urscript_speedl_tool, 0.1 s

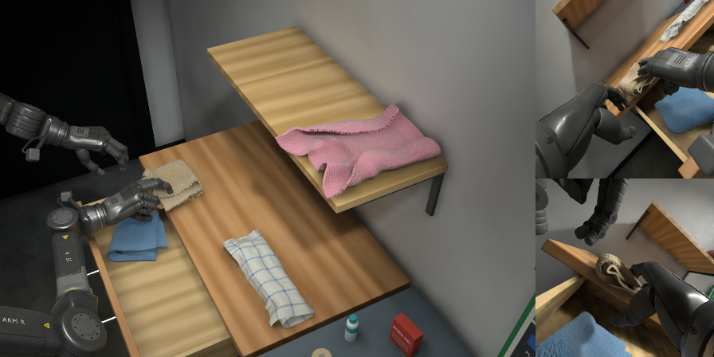R -271 1001 1000, 65 65 39, 56 -76 33, 75, tips 15 2 125, 24 91 126, 6 91 125, -10 40 66, -22 39 60. L -387 955 1075, 34 94 5, -93 34 -11, 40, tips 15 -19 124, 24 -74 126, 6 -74 125, -10 -40 66, -21 -39 60. Base. Camera 1771, 0 68 73, 100 1 0

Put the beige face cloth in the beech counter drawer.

speedl(in_tool([-0.004, 0.012, 0.025, 0.00, -0.10, 0.06]), a=5) # right
rq_move(62) # right
set_thumb([0.000, 0.000, 0.000]) # right
set_index([0.000, 0.000, 0.000]) # right
set_middle([0.000, 0.000, 0.000]) # right
set_ring([0.000, 0.000, 0.000]) # right
set_little([0.000, 0.000, 0.000]) # right
speedl(in_tool([0.000, 0.000, 0.000, 0.00, 0.00, 0.00]), a=5) # left
rq_move(149) # left
set_thumb([0.000, 0.000, 0.000]) # left
set_index([0.000, 0.000, 0.000]) # left
set_middle([0.000, 0.000, 0.000]) # left
set_ring([0.000, 0.000, 0.000]) # left
set_little([0.000, 0.000, 0.000]) # left
set_base([0.000, 0.000, 0.00])
